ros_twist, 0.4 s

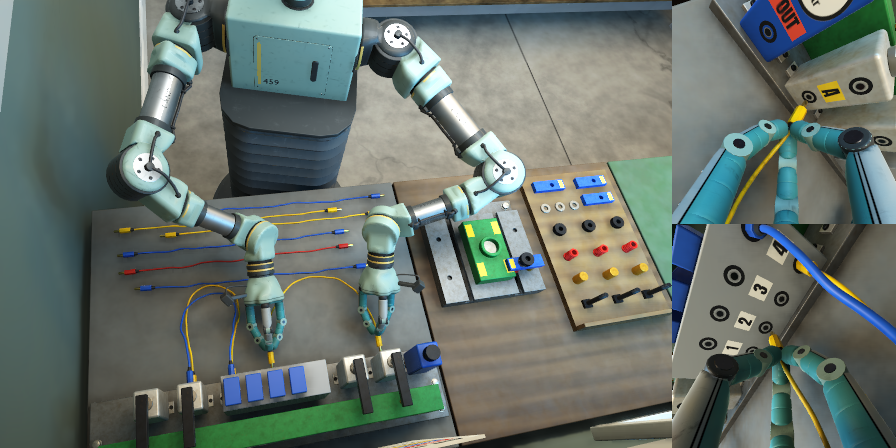R 650 10 43, 88 20 -42, -41 -9 -91, 2, tips 0 -11 146, 6 2 148, -9 2 148. L 597 251 44, 78 8 -62, 62 7 79, 4, tips 0 15 145, 7 0 149, -8 0 149. Base. Camera 870 22 1134, -43 10 -90, -4 99 13

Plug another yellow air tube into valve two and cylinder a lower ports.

right_twist: {linear: {x: 0.014, y: 0.004, z: -0.001}, angular: {x: 0.05, y: -0.23, z: -0.02}}
right_gripper: {position: 0.000}
right_thumb: {thumb_x: 0.000, thumb_y: 0.000, thumb_z: 0.000}
right_index: {index_x: 0.000, index_y: 0.000, index_z: 0.000}
right_middle: {middle_x: 0.000, middle_y: 0.000, middle_z: 0.000}
left_twist: {linear: {x: 0.018, y: -0.001, z: -0.005}, angular: {x: 0.00, y: 0.00, z: 0.00}}
left_gripper: {position: 0.003}
left_thumb: {thumb_x: 0.000, thumb_y: 0.000, thumb_z: 0.000}
left_index: {index_x: 0.000, index_y: 0.000, index_z: 0.000}
left_middle: {middle_x: 0.000, middle_y: 0.000, middle_z: 0.000}
cmd_vel: {linear: {x: 0.000, y: 0.000}, angular: {z: 0.000}}
